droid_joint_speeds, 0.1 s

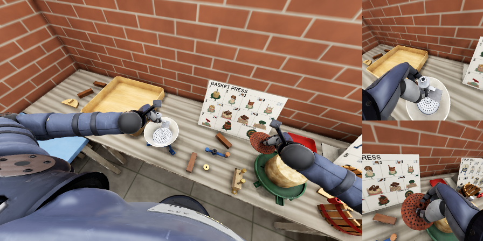R joints 36 62 -65 126 14 -75 120, 487 -255 998, 29 30 -91, 72 -69 0, 7, tips 17 32 124, 15 62 125, 7 45 63, -10 43 56, -22 41 51. L joints 36 67 -68 135 11 -75 125, 450 237 1021, 31 -36 -88, -75 -66 0, 8, tips 15 -30 124, 15 -62 125, 6 -45 62, -11 -42 56, -22 -41 51. Torso joints 842. Base. Head 17 55. Camera 118 21 1543, 55 17 -82, 29 -96 0

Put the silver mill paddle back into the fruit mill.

[-0.01, 0.01, 0.00, 0.03, -0.01, -0.01, 0.01, 1.00, 0.000, 0.000, 0.000, 0.000, 0.000, 0.000, 0.000, 0.000, 0.000, 0.000, 0.000, 0.000, 0.000, 0.000, 0.000, -0.15, -0.03, -0.06, -0.12, -0.21, 0.13, 0.08, 1.00, 0.000, 0.000, 0.000, 0.000, 0.000, 0.000, 0.000, 0.000, 0.000, 0.000, 0.000, 0.000, 0.000, 0.000, 0.000, 0.000, 0.000, 0.000, 0.00, 0.00, 0.00]
